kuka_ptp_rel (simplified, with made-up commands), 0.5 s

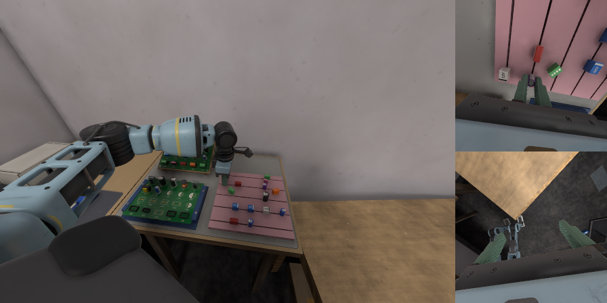R joints 132 80 -74 130 -69 110 -127, 341 -363 218, 0 0 -100, 0 -100 0, 110. L joints 112 48 -90 94 85 -86 -20, 546 277 22, 0 0 -100, -91 -41 0, 15. Torso joints 385. Base. Head 32 36. Camera 196 46 471, 69 43 -59, 53 -85 0

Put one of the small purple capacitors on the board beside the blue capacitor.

L: PTP_REL {A1 2.95, A2 0.73, A3 2.21, A4 1.22, A5 2.36, A6 -4.32, A7 2.75}
L: GRIP(7.5)
